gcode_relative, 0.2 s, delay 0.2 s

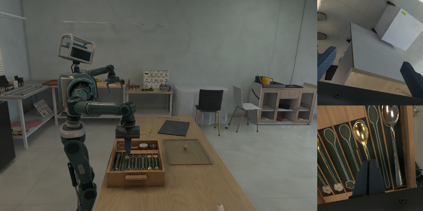R 226 -743 1086, -1 0 -100, -96 29 1, 1. L 368 379 1164, 23 -11 -97, 97 1 23, 110. Base. Camera 7 -1730 1577, 34 91 -25, 94 -34 2

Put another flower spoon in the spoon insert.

T1 G91 G1 X0.9 Y0.4 Z-20.4 A0.0 B0.0 C0.0 S0.0
